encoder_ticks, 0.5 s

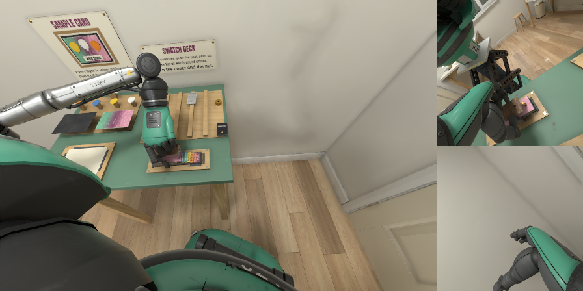R joints 52 40 -12 141 27 -74 118, 502 -129 1256, 63 78 -4, 78 -62 11, 96, tips 15 -12 123, 21 106 124, 4 106 125, -13 107 122, -28 104 102. L joints 44 76 -42 119 -70 107 69, 303 300 861, 0 4 -100, 90 44 2, 19, tips 17 -23 107, 17 -69 108, 6 -45 65, -10 -42 57, -22 -41 52. Torso joints 208. Base. Head 23 47. Camera 144 31 1245, 50 27 -82, 38 -92 -6
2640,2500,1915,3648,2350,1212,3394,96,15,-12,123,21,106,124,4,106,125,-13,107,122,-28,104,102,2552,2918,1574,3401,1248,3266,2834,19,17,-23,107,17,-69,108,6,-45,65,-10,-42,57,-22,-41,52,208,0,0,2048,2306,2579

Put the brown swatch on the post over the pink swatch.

2640,2500,1915,3648,2350,1212,3394,96,15,-12,123,21,106,124,4,106,125,-13,107,122,-28,104,102,2550,2915,1571,3409,1248,3269,2835,4,17,-27,105,18,-64,107,6,-45,65,-10,-41,58,-22,-41,52,208,0,0,2048,2306,2579
